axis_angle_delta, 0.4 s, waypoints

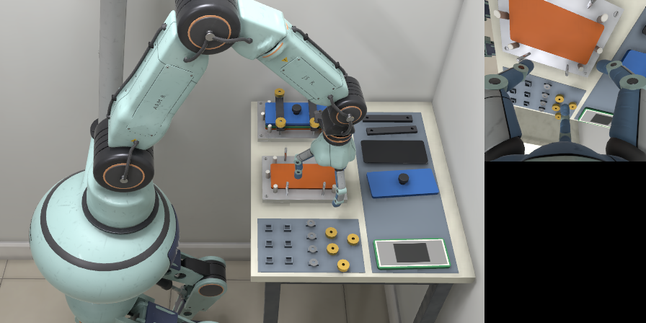R 386 50 79, -5 2 -100, 97 -23 -5, 107, tips 0 -62 147, 53 31 147, -53 31 147. Base. Camera 194 -843 1209, 0 64 -77, 100 -1 -1

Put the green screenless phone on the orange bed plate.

position: 7.7 -6.9 0.1; rotation: -0.06 -0.07 -1.00 36.2; gripper: 10.7; thumb: 0.0 0.0 0.0; index: 0.0 0.0 0.0; middle: 0.0 0.0 0.0
base: 0.0 0.0 0.0
